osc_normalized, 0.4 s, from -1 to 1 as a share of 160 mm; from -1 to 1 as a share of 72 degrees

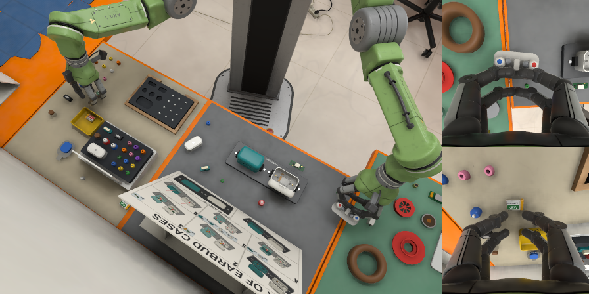R 413 -515 32, 20 -10 -97, 45 89 0, 22, tips 18 -19 146, 18 19 147, -18 19 147, -18 -19 147. L 604 318 64, 28 -13 -95, -42 -91 0, 4, tips 18 11 131, 18 -9 131, -18 -6 130, -18 6 130. Base. Camera 802 -2 853, -34 -7 -94, -21 98 0

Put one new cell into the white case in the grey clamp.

[-0.003, 0.005, -0.060, 0.000, 0.000, 0.000, 0.66, 0.000, 0.000, 0.000, 0.000, 0.000, 0.000, 0.000, 0.000, 0.000, 0.000, 0.000, 0.000, 0.000, 0.000, 0.000, 0.000, 0.000, 0.000, 1.00, 0.000, 0.000, 0.000, 0.000, 0.000, 0.000, 0.000, 0.000, 0.000, 0.000, 0.000, 0.000, 0.000, 0.000, 0.000]
